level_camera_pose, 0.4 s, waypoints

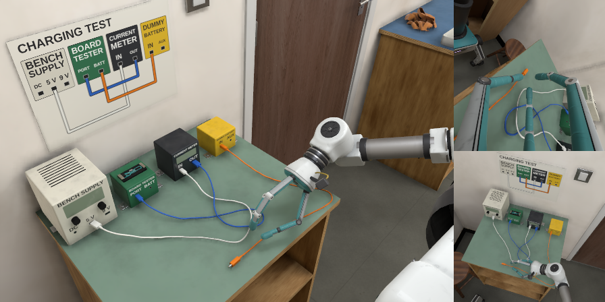R 65 726 591, -66 52 -54, -75 -44 50, 31, tips 0 -22 200, 19 11 200, -19 11 200. Camera 1593, -1 64 77, 100 1 0
R516681398434552446425456550031t500500500i500500500m500500500

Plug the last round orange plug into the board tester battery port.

R510689391440553440420457543031
